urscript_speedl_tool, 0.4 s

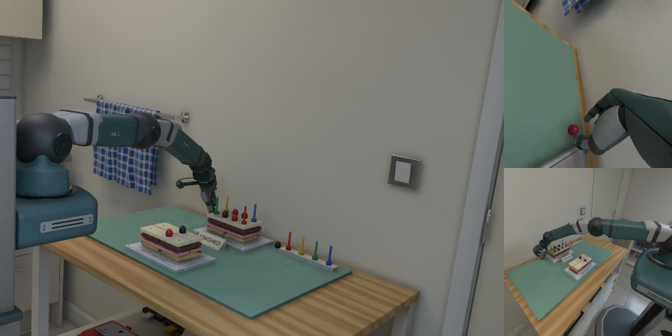R -88 520 1783, 31 95 0, 2 0 100, 17, tips 15 24 124, 15 70 125, 6 44 74. Base. Camera 572, 2 19 98, 100 -10 0

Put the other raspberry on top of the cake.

speedl(in_tool([0.008, 0.001, 0.035, 0.00, 0.00, 0.00]), a=5)
rq_move(210)
set_thumb([0.000, 0.000, 0.000])
set_index([0.000, 0.000, 0.000])
set_middle([0.000, 0.000, 0.000])
set_base([0.000, 0.000, 0.000])
